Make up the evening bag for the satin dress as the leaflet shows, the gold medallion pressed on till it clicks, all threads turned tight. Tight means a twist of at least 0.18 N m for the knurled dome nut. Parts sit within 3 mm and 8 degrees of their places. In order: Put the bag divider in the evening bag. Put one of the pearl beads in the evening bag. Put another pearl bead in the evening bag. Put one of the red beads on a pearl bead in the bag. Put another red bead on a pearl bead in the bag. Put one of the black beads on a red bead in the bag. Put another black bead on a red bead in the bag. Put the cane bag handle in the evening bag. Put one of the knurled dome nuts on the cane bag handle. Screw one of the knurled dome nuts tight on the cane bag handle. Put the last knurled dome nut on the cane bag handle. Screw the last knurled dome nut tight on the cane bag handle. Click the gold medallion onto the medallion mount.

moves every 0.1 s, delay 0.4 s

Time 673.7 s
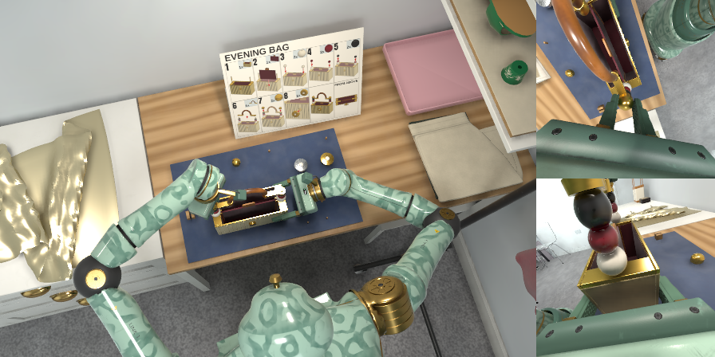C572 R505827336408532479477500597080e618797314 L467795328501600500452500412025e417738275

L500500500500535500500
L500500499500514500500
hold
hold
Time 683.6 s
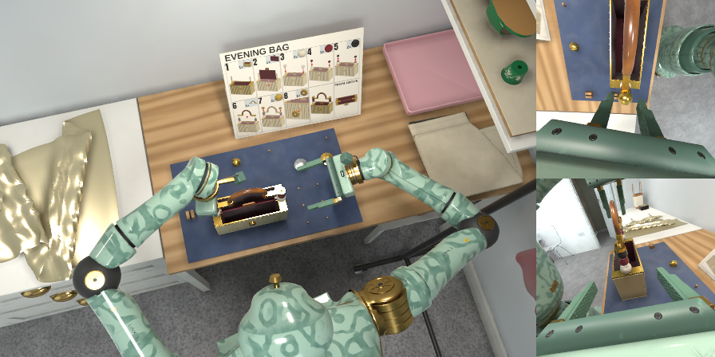C572 R528804342408532479477500597104e633777306 L467790328502600500506500400040e417737275

R500499500 L488500497503498481500
L489503497502498481500
L490506498502497481500
L494511498502497481500
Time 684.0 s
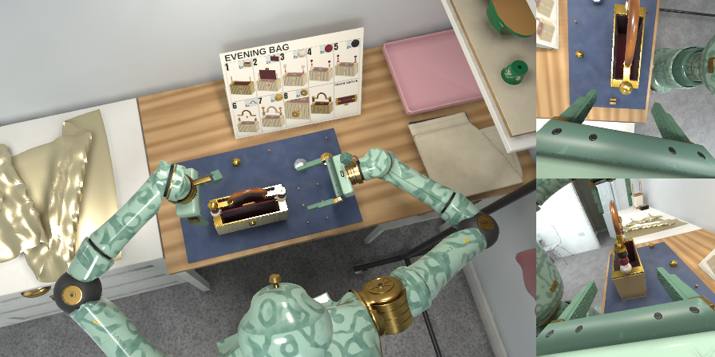C572 R528804342408532479477500597104e633777306 L462787327525597504509502400108e406742268

L497517498503498481500
L500524499503498481500
L502530500503498481500
L503533500502497481500
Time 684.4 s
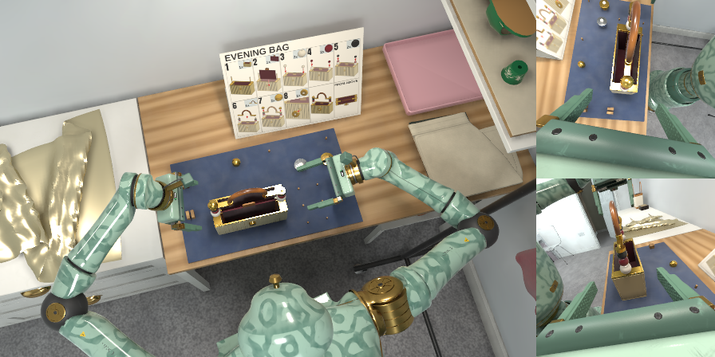C572 R528804342408532479477500597104e633778306 L457789326550586509513503401110e396753260

L503533500503497481500
L503532500503497481500
L503532500503498481500
L503530501503498482500
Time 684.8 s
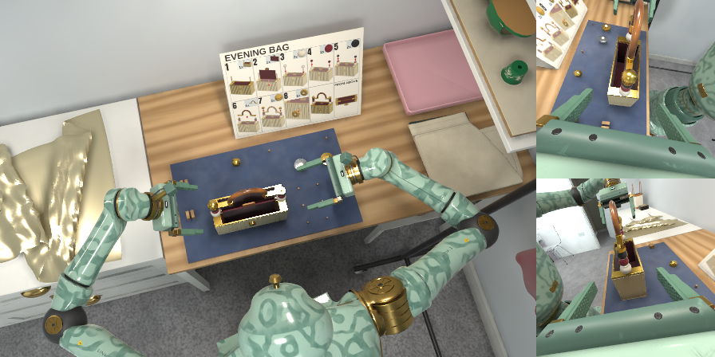C572 R528804342408532479477500597104e633778306 L458800326571569514517502401110e391769253

L502528501503498484500
L502521500502498488500
L501514500501498492500
L501507500500499495500
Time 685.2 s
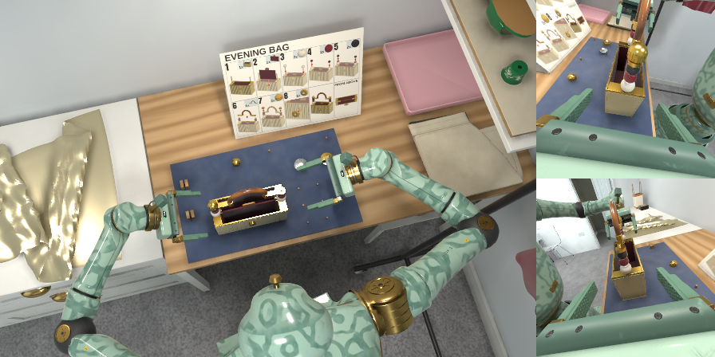C572 R528804342408532479477500597104e633778306 L459813326586547518520501402110e391785247

hold
hold
L500499499
hold
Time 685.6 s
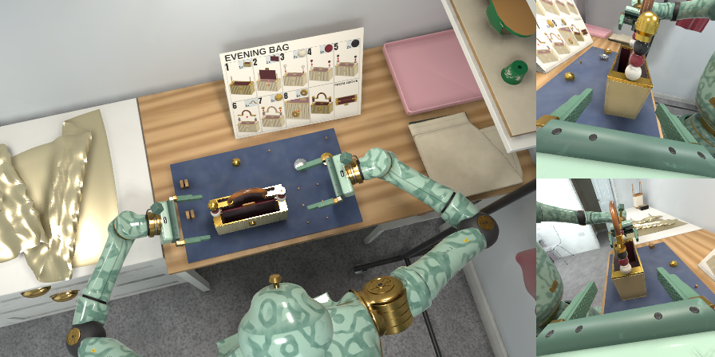C572 R528804342408532479477500597104e633778306 L459821326592533522523500403110e394796244

R500500499
R500499498499500497500
R501499497497499493500
R502498497496500489500
R503499497496502486500e499489504
R505499499495504483500
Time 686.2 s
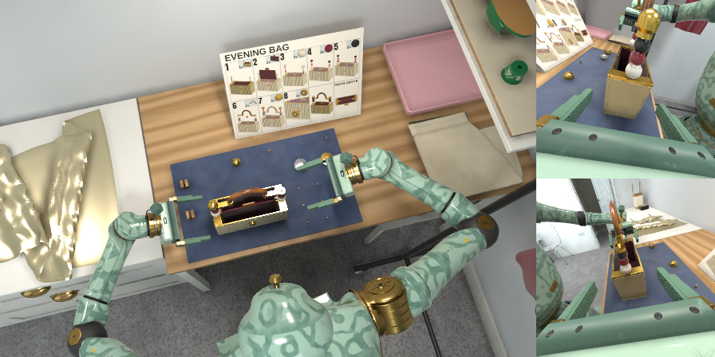C572 R528804342408532479477500597104e633778306 L459822326592532521523499403110e394797244

R508498504495507480500
R511497509496512478500e499486504
R514495514498517477500e500483503
R517492519500522478500e501484501
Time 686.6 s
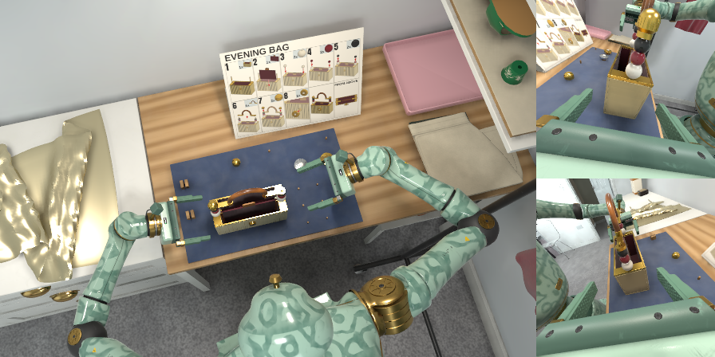C572 R529804341413544477478508597104e632775307 L459822326592532521523499403110e394797244

R519489524502527481500e501486500
R520484528503530485500e502485499
R520480529505531489500e501488499
R519476528506531492500e502489499
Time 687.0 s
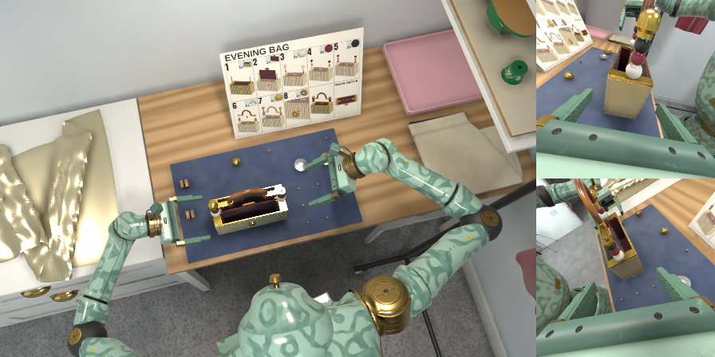C572 R533803344427567487499518598104e632770309 L459822326592532521523499403110e394797244

R518475525507529496500e502491498
R516476521507525499500e502492498
R513480516506520501500e501494498
R509484511505515501500
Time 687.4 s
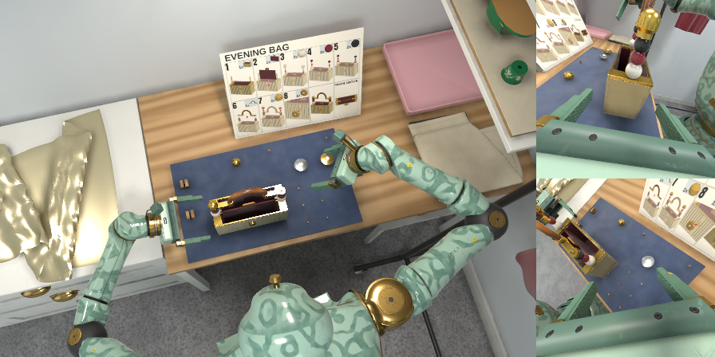C572 R541797355444582516541510590104e632764309 L459822326592532521523499403110e394797244

R505491506503509501500
R502496502
hold
hold
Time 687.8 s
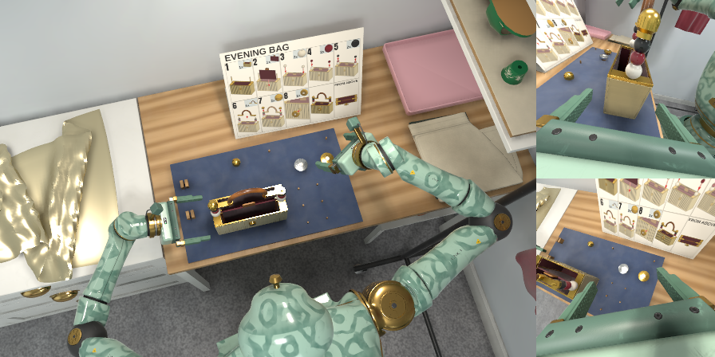C572 R548787364458580542572501570104e633761308 L459822326592532521523499403110e394797244

hold
R492504500500497500460
R482509502500494500460
R470516503500491499460
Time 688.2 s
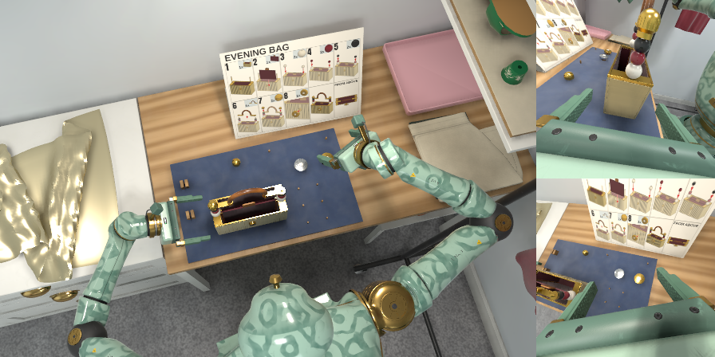C572 R549785366460579547577500564104e633760307 L459822326592532521523499403110e394797244

R462521504500488499481
R456524504500485500500
R453526505500484500500e472504527
R452526505500484500500e469504527
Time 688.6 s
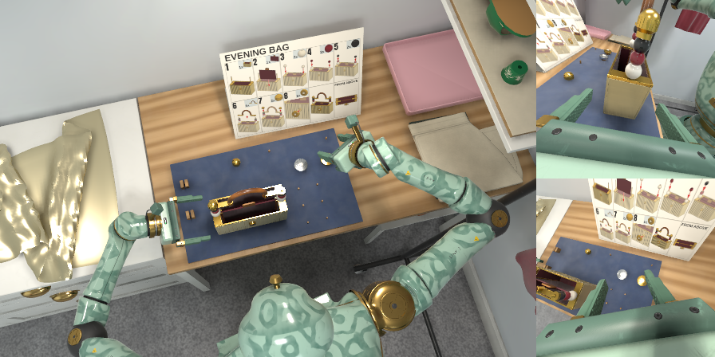C572 R544788367458579545573500568053e631760310 L459822326592532521523499403110e394797244

R452526505500484500500
R452526504500485500500
R453526504500485500500
R454526504500484500500
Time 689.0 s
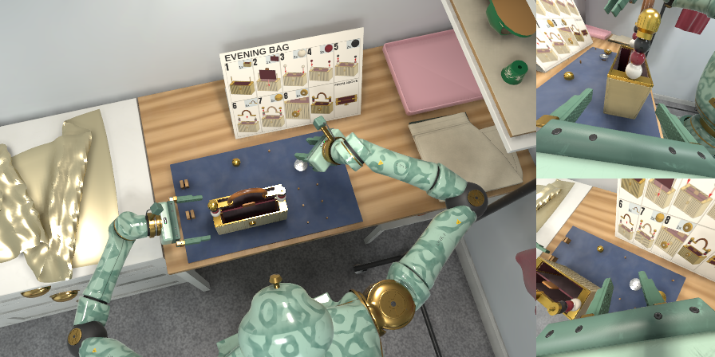C572 R526798369451580535557500582045e621762320 L459822326592532521523499403110e394797244

R453526504501484500500
R452526505501484500500
R454525504500485500500
R457524504500486500500
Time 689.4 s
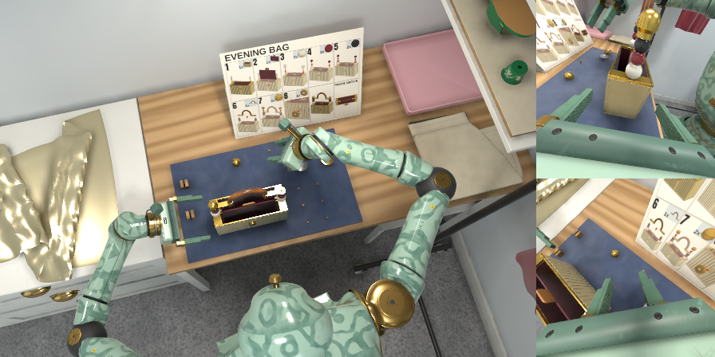C572 R506809371445580523538500593045e606766331 L459822326592532521523499403110e394797244

R462523504500487500500
R474522502501491500500
R488517501501496501500
R498510500
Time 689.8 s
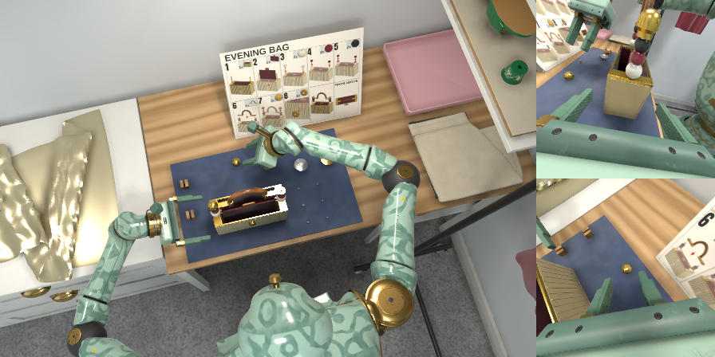C572 R486820373442581509516500599045e587772338 L459822326592532521523499403110e394797244

hold
hold
hold
hold
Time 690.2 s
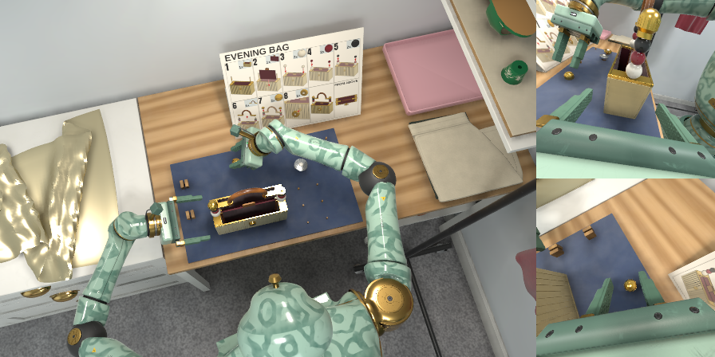C572 R477829374441581503505500600045e574777339 L459822326592532521523499403110e394797244

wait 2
R500506500500500500496 L509502501501500501500
R501514501 L519506503
R501519501 L529510505
R501519501 L534512507500500501500
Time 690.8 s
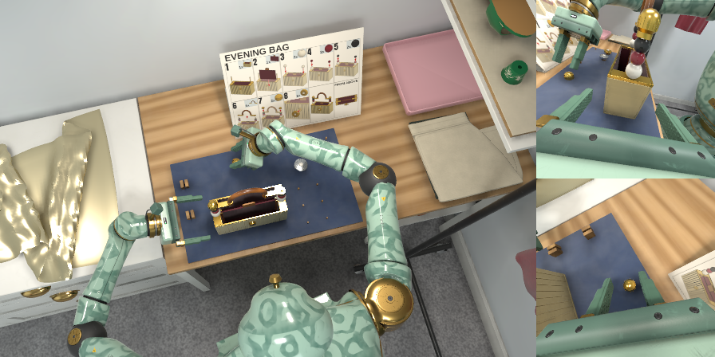C572 R477829374440580503505500600045e574778339 L459822326592532521523499403110e394797244

R500516500 L530510506
R501511500 L522507504
R500505499 L512504502
R500501499
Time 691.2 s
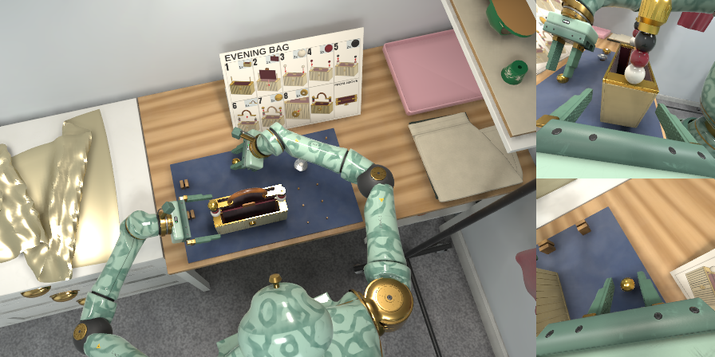C572 R477835375441580503505500600041e573780338 L468825328592533522523500403110e396799246

hold
R501499500500501499460 L499499499500500500461
hold
R500499499500500500500
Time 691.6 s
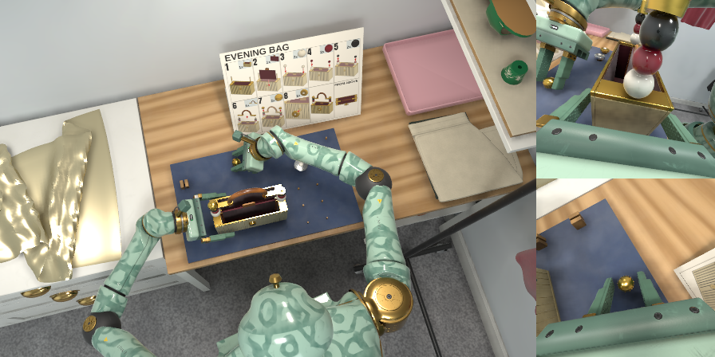C572 R477839375440580503505500600041e572783338 L476828330592533522523501403110e400802250

hold
hold
hold
R500489500500502500500
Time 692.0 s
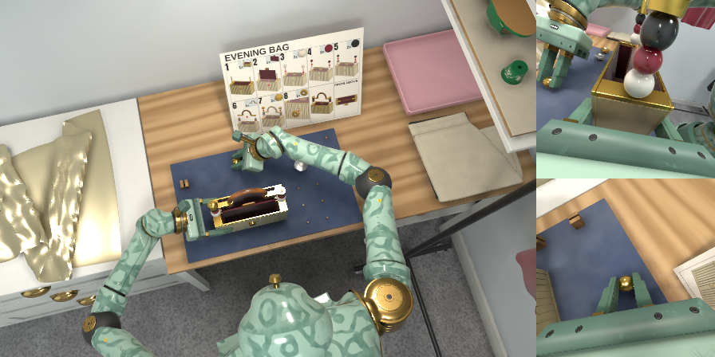C572 R478839375441581504506500600025e572783338 L475827330592533522523500403079e400802250

R500478500500503500500
R500464501500505500500
R500453501500508500500
R502446500500510500500
R504445497500511500500
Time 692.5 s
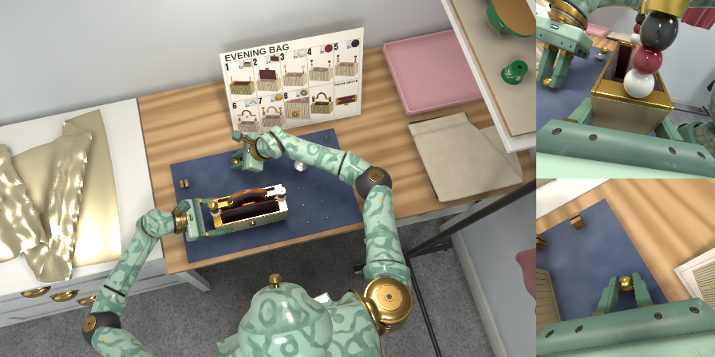C572 R477838375441581504507500600025e573782338 L475827330592533522523500403080e400802250

R509447491500513500500
R515451485500515500500
R522459479500517500500
R526467474500519500500
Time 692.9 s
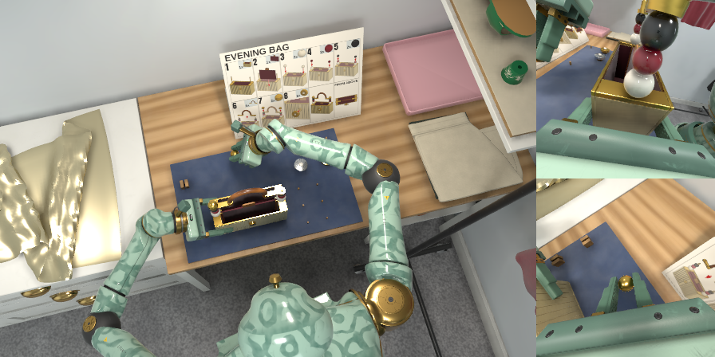C572 R478820375442581510517500598025e576773339 L475828330592533522523500403080e400802250

R529476469499520499500e524478493
R531481467499519499500e522481492
R533485466500519499500e523482491
R532486467500519500500
